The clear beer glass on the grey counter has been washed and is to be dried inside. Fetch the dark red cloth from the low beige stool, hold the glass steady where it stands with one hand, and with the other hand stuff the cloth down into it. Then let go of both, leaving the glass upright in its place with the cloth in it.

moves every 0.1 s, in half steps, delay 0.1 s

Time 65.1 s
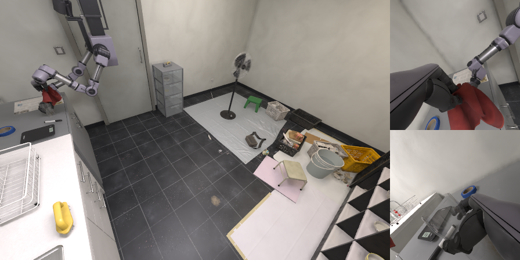C541 R160715549563531429425500434059t515509624i524584626m505582625r486581622l464583609e196660650 L190661544478596518585528456000t516462625i521445627m505448626r489453622l472451610e271668563

Rt501518498i499492499m500498499r500499500
Rt501520498i499492499m500497499r500498500
Ri499491499m500495499
Ri499490500m500494499l500499500
hold
Rl500499500
L496502501
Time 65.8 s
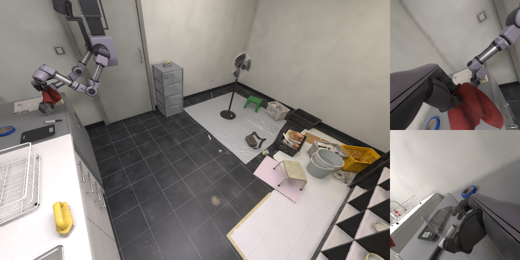C541 R160715549563531429425500434056t515511624i524583625m505582625r486582622l466578609e196660650 L190661544478596518585528456000t516462625i521445627m505448626r489453622l472451610e271668563

L489506502
L477514502
L465522501
L450530504
L438538506
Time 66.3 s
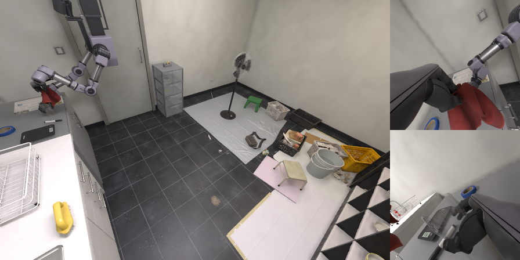C541 R160715549563531429425500434056t515511624i524582625m505582625r486582622l466577609e196660650 L183666545478596518585528456000t516462625i521445627m505448626r489453622l472451610e264668568

L433544507
L433544507
L437546508500498500500
L443546509
L453546513
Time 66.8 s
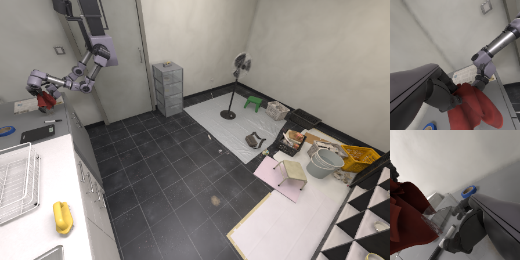C541 R160715549563531429425500434056t515511624i524582625m505582625r486582622l466577609e196660650 L166678547479596519585528456000t516462625i521445627m505448626r489453622l472451610e252665575

L460544515
L467544514
L471542515
L477538512
L484530509
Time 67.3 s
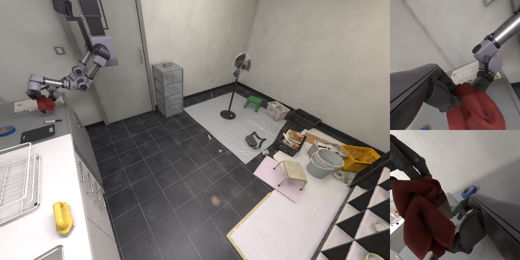C541 R160715549563531429425500434056t515511624i524582625m505582625r486582622l466577609e196660650 L158689550479596519586528456000t516462625i521445627m505448626r489453622l472451610e248663579

L489522506
L493514503
L496508501
hold
hold
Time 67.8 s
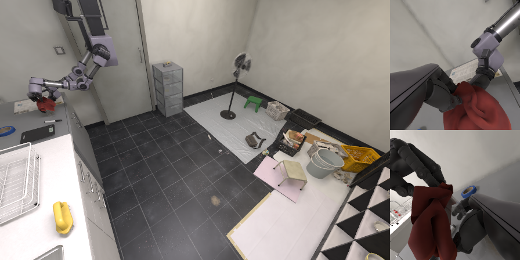C541 R160715549563531429425500434056t515511624i524582625m505582625r486582622l466577609e196660650 L156693551478596519586528456000t516462625i521446627m505448626r489453622l472451610e247663580

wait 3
Lt504462480
Lt502470487i498518493m500505497r499494502l499494501
L498500502498502500500t499502501i501489502m500479503r498474505l494473502
L489500506t498539501i504461501m500455501r496452502l490455497
L477500512t499551498i504456499m500452499r496453499l492460495
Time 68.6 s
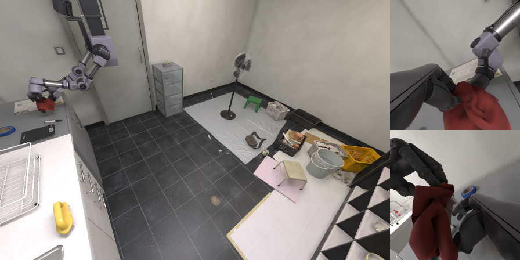C541 R160715549563531429425500434056t515511624i524582625m505582625r486582622l466577609e196660650 L155693552479596518585527455021t515468626i522434629m505429629r487429627l467427612e246662580

L468500516t500552494i504461496m500466497l495476494
L466502518t501524495i502479495m500484497r499486497l497488495
L475512513t500506498i501491497r499492497l498493496
L486526509t500498501
L495542505
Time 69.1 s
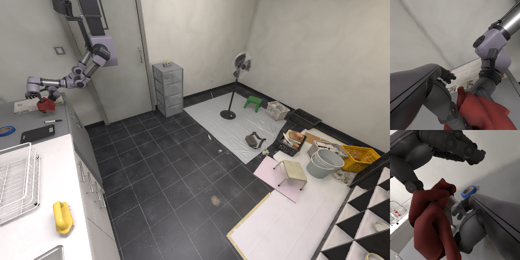C541 R160715549563531429425500434056t515511624i524583625m505582625r486582622l466577609e196660650 L148697556479596518585527455096t515514622i526394624m505394626r484394622l461401605e241658582

L498550502t500498501r500499500
L502554500
L502550500
L502544502
L500536500
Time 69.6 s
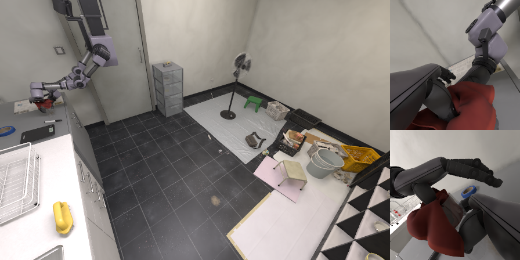C541 R160715549563531429425500434056t515511624i524583625m505582625r486582622l466577609e196660650 L148710556479596518585527455096t515512623i526394624m505394626r484394622l461401605e241658581

L500530500
L500524500
L500514502
hold
hold
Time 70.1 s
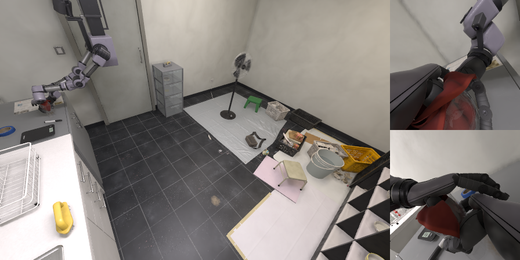C541 R160715549563531429425500434056t515511624i524583625m505582625r486582622l466577609e196660650 L148714556479596518585527455096t515512623i526394624m505394626r484394622l461401605e241657580

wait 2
Lt500501500
hold
L500496500
L500480498
L499458496
L497432495502498500500
L497414495
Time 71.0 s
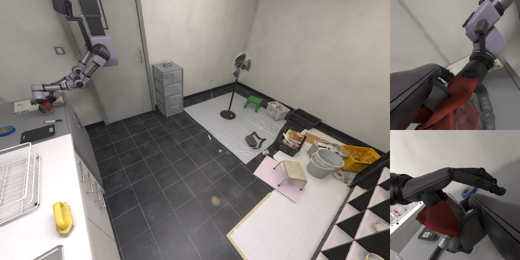C541 R160715549563531429425500434056t515511624i524583625m505582625r486582622l466577609e196660650 L148705555478596518585528456096t515513623i526394624m505394626r484394622l461401605e242658581

L500406502
L502408511
L503438525
L504474531
L503520525
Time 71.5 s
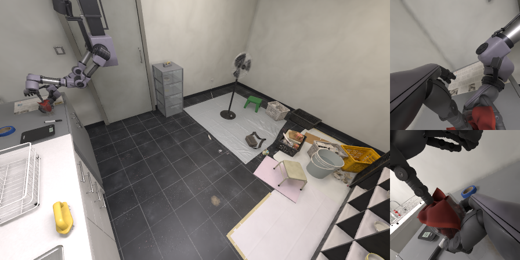C541 R160715549563531429425500434056t515511624i524583625m505582625r486582622l466577609e196660650 L148687559478596518586528456096t515513623i526394624m505394626r484394622l461401605e241660586

L502548513
L501564504
L501564496
L502564492
L500556490
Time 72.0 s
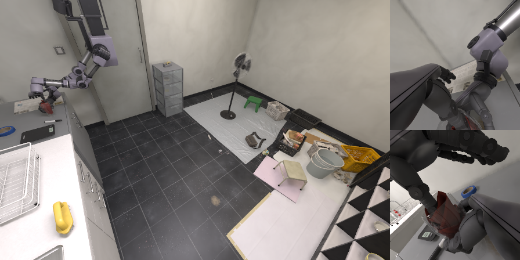C541 R160715549563531429425500434056t515511624i524582625m505582625r486582622l466577609e196660650 L149702560478596519586528456096t515513623i526394624m505394626r484394622l461401605e243661586

L498554487
L498544487
L498514489
L496480491
L494444491
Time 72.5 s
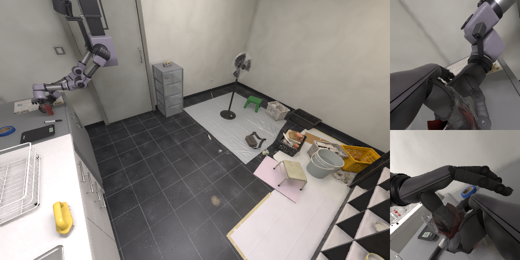C541 R160715549563531429425500434056t515511624i524583625m505582625r486582622l466577609e196660650 L148709558478596519586528456096t515513623i526394624m505394626r484394622l461401605e242659582

L496416489
L500406488
L507414485
L516438479
L521476476
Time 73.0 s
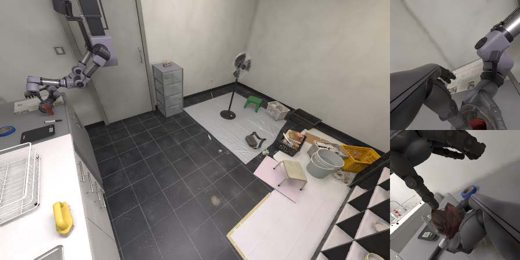C541 R160715549563531429425500434056t515511624i524582625m505582625r486582622l466577609e196660650 L149688554478596518586528456096t515513623i526394624m505394626r484394622l461401605e242658581

L518518481
L508550491
L502562500
L501574506
L503594517t499492503
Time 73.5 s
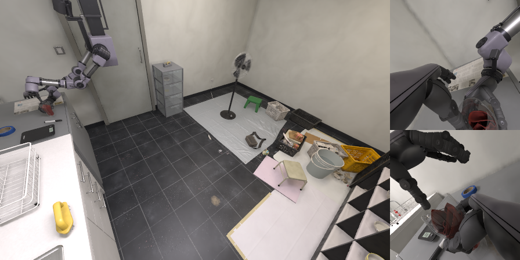C541 R161714547563531429425500434056t516511624i524583626m505582625r486581622l466577609e197660650 L150692550479596516586526456096t516523618i526394624m505394626r484394622l461401605e242658579

Rt500519498 L505606525t499482508
L502604533t500470515
R498498508500500500500t503519498m500497500r500498500 L492572531t502477510
L491518506t501494502
L491480504501500506500
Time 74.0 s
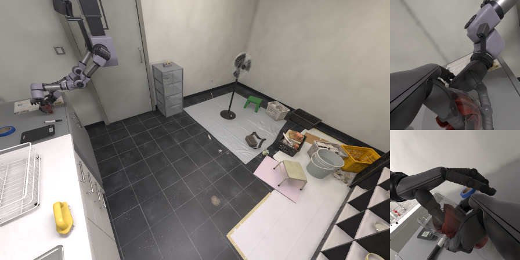C541 R160715549563531429425500434052t514514624i524582626m505579625r486578622l465579609e197661650 L149710554480596518586526456096t515507625i526394624m505394626r484394622l461401605e242658580

Ri499489499r500497500l500497500 L490446510t501502500
L490418510t501502499
L493402503t500503499
Rt502515498r500497499l501496500 L498402498t500503499
L500420498
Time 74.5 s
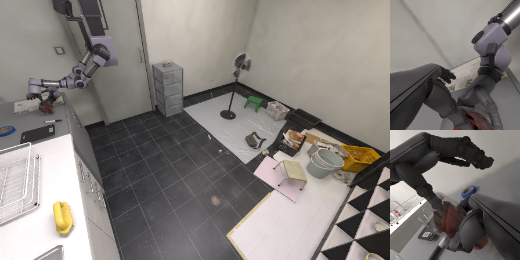C541 R160715549563531429425500434051t515514624i524582625m505578625r487576622l465579609e197660650 L148692556478596518586528456096t515510624i526394624m505394626r484394622l461401605e241658582

L498444500
Rr500499500 L498474500t500501500
hold
R500500500 L500500500
hold
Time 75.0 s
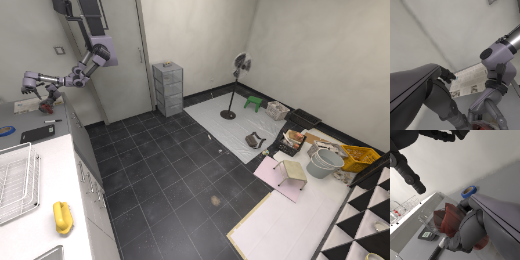C541 R161715549563531429425500434051t515514624i524582625m505578625r487575621l465578609e197660650 L148683556478596518585528456096t515512623i526394624m505394626r484394622l461401605e240657582

L500498500
R498498500e512516502 Le498506500
Re523536507 Le496514499
Re529548508 Le495520497
Re527548505 Le495522497
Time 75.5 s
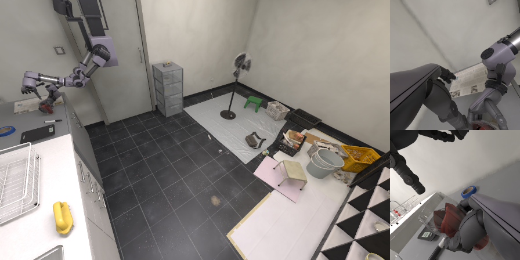C541 R160715549563531429425500434051t515514624i524582625m505578625r487575621l465578609e200666651 L148682556478596518586528456096t515512623i526394624m505394626r484394622l461401605e239659582

R500498498e522540504 Le495520497
R500500498e514528503 L498500498e496514497
hold
hold
L500500500
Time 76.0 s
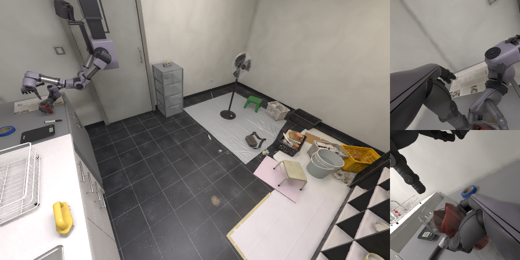C541 R161715549563531429425500434051t515514624i524582625m505578625r487575621l465578609e204673652 L148682555478596518585528456096t515512623i526394624m505394626r484394622l461401605e239662581

Rt500515498
hold
hold
R498498500498502500500
R498496498496502497500
R500496498495504497500
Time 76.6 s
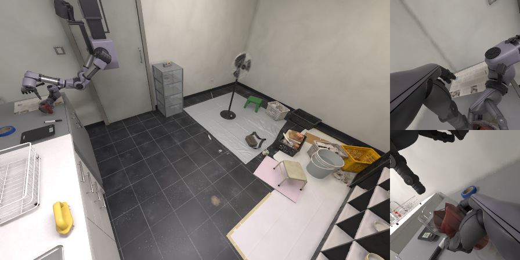C541 R161714548562529427424500435051t515514624i524582625m505578625r487575622l465578609e204673652 L148682555478596518585528456096t515512623i526394624m505394626r484394622l461401605e239662581

R500496498493506496500
R503498496491510494500
R501498494489512492500
R501498494487512493500
R501500496487512493500
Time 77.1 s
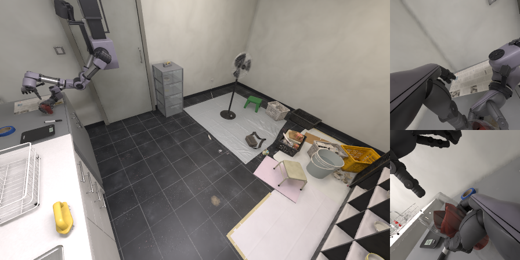C541 R161713547557519420419498441051t515514624i524582625m505578625r487575621l465578609e205674653 L148682555478596518585528456096t515512623i526394624m505394626r484394622l461401605e239662581

R502502498487512493500
R505504497487512493500
R505504497487510493500
R503502496487510493500
R501504496489508496500
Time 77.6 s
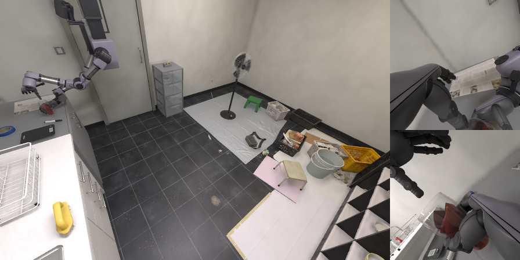C541 R162714546549506413413497450051t515514624i524582625m505578625r487575621l465578609e205675654 L148682555478596518585528456096t515512623i526394624m505394626r484394622l461401605e239662581

R503504496491508496500
R502504498494506499500
R502504498496502499500
R500502500
hold
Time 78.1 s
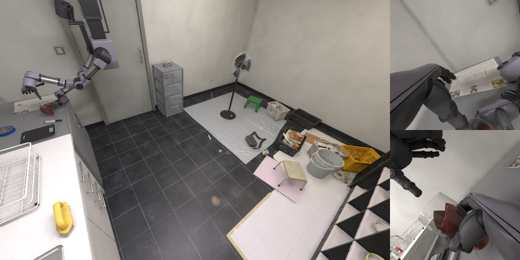C541 R162715546546500411411496454051t515514624i524582625m505578625r487575621l465578609e202673654 L148682555478596518585528456096t515512623i526394624m505394626r484394622l461401605e239662581

hold
hold
hold
hold
R498502498
R498504500
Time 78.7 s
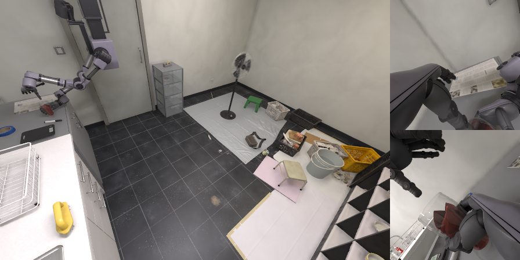C541 R162715546546500411411496454051t515514624i524582625m505578625r487575621l465578609e201672653 L148682555478596518585528456096t515512623i526394624m505394626r484394622l461401605e239662581

R498504500
R500506500
R500500500
hold
R504498501
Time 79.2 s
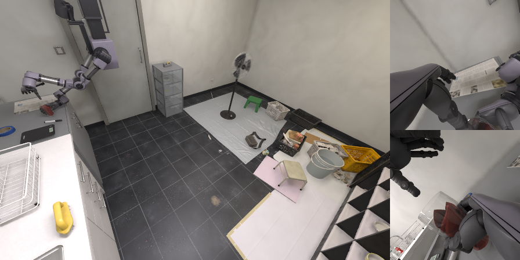C541 R162715546546500411411496454050t515515624i524581625m505578625r487575621l466578609e200671653 L148683555478596518585528456096t515512623i526394624m505394626r484394622l461401605e239662581

hold
hold
hold
R500498498500502500500t501513499i499492500m500499500r499500500 L504494499
Rt500505500i500497500l500499500 L513486496
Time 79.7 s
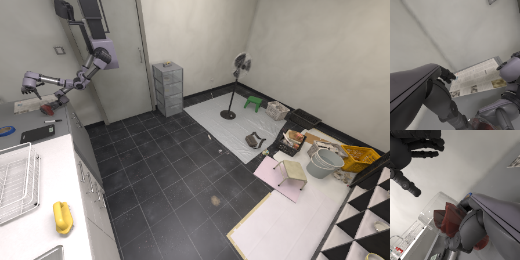C541 R162715546546500411411496454050t515515624i524581625m505578625r487575621l466578609e201673654 L148682555478596518585528456096t515512623i526394624m505394626r484394622l461401605e239662581

R500500498t500499500i500501500m500501500l500501500 L524476493
Rr500501500 L533468488
Ri500501500m500502500l500501500 L546462485
Rt501500500m500502500r500502500l500501500 L558462483
Rt501498500i500502500m500503500r500503500l499503500 L569466481
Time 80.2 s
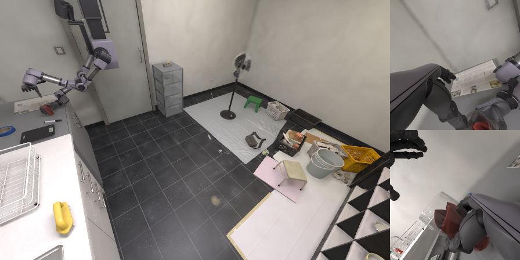C541 R162715546545500411411496455054t514513624i524583625m505579625r487576621l465579609e201673653 L158674552478596518586528456096t515512623i526394624m505394626r484394622l461401605e244666579

Rt501493500i501506500m500507500r499508500l499504500 L576468478
R500500502t500489500i501510500m500510500r499513500l498511500 L578474477
R497502504t500489500i501511500m500512500r499515500l498511499 L580476477
R496502511t500489500i501510500m500512500r499514500l498511497 L569482481
R490498520t500490500m500511500r499511500l498508496 L556486483
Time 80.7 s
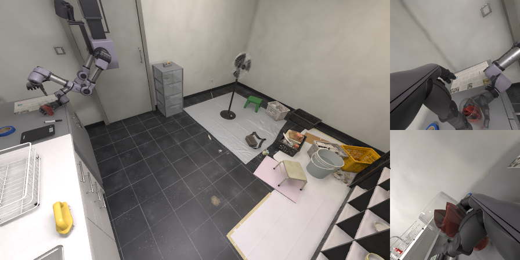C541 R161715546545500411411496455080t515500624i525596626m505593625r485593622l463592608e202674654 L178667547478596518585528456096t515512623i526394624m505394626r484394622l461401605e258672570

R485498534t500490499i501507499m500511500r499511500l498507497 L541490488
R477496544t500491498i501506499m500510500r499510500 L526494493
R471494551t500494499i501506499l499507497 L513496496
R471490555500498500500r500503500l499505497
R470484559504496501500
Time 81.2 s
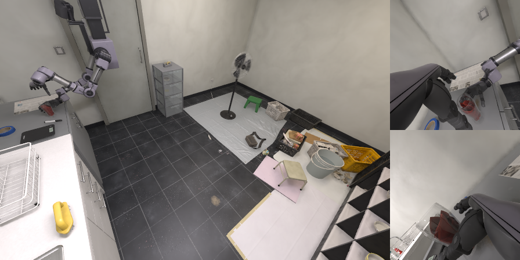C541 R154713560546501411411496454096t515487623i526606624m505606625r484607622l461600605e207681664 L185665545478596518585528456096t515512623i526394624m505394626r484394622l461401605e264673565

R469474561508494502500
R465464564511490504500
R463456564513486505500
R465454560513486505500
R471456553513488505500
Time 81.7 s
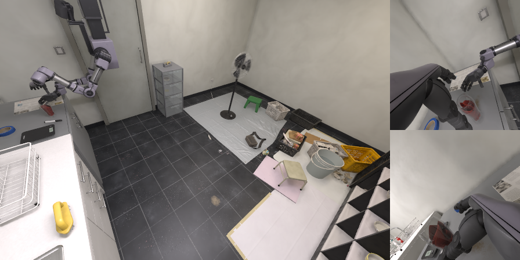C541 R146704577554513417416499445096t515487623i526606624m505606625r484607622l461599605e207686675 L184665545478596518585528456096t515512623i526394624m505394626r484394622l461401605e264673565

R480468537509492504500 L500500500
R487480524506494501500
R494490511
hold
hold
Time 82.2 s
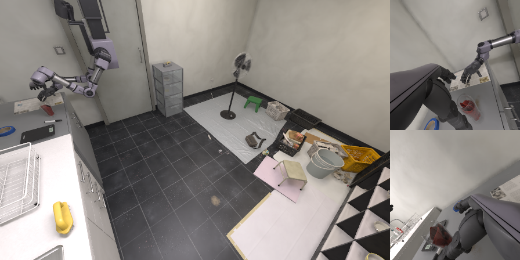C541 R144700581557517420418500442096t515487623i526606624m505606625r484607622l461599605e205686678 L185665545478596518585528456096t515512623i526394624m505394626r484394622l461401605e264673565

hold
hold
hold
hold
hold
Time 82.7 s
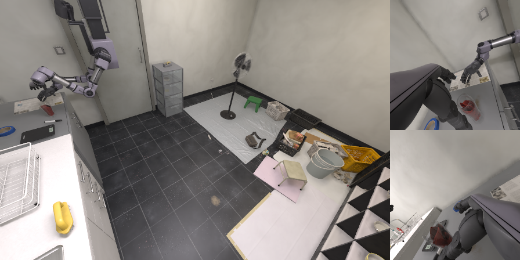C541 R144700581557517420418500442096t515487623i526606624m505606625r484607622l461599605e205686678 L185665545478596518585528456096t515512623i526394624m505394626r484394622l461401605e264673565

hold
hold
hold
hold
hold
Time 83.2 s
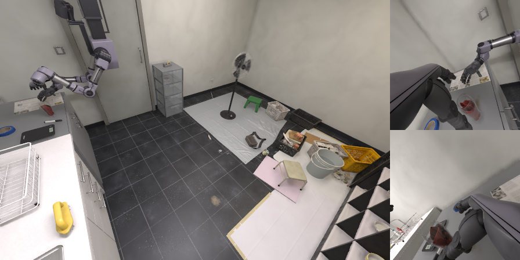C541 R144700581557517420418500442096t515487623i526606624m505606625r484607622l461599605e205686678 L185665545478596518585528456096t515512623i526394624m505394626r484394622l461401605e264673565

done
